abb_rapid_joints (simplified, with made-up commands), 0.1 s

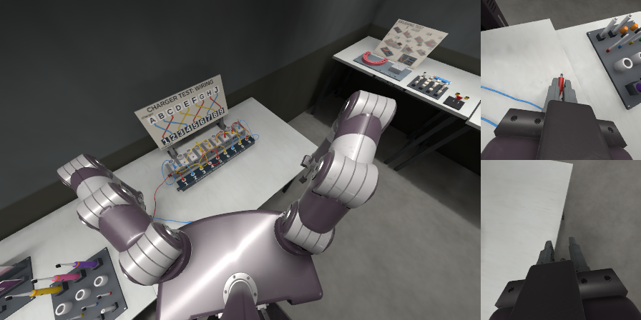R joints 37 27 37 113 0 -24 0, 366 -420 183, 37 -28 -89, -61 -80 0, 32. L joints 42 78 6 99 134 -42 5, 157 422 52, -69 2 -72, 1 100 2, 11. Torso joints 847. Base. Camera 11 -9 908, 52 -8 -85, -15 -99 0
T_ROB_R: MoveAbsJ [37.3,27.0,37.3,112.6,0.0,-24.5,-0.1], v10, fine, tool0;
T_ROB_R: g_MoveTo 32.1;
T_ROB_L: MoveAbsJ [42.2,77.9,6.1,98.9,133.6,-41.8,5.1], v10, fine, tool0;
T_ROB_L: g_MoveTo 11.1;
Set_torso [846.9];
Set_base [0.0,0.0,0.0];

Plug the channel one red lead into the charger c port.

T_ROB_R: MoveAbsJ [37.4,27.0,37.2,112.5,-0.1,-24.4,0.0], v10, fine, tool0;
T_ROB_L: MoveAbsJ [35.1,65.4,9.2,109.4,127.9,-37.7,18.0], v500, fine, tool0;
T_ROB_L: g_MoveTo 0.0;
Set_base [-0.1,0.0,0.0];
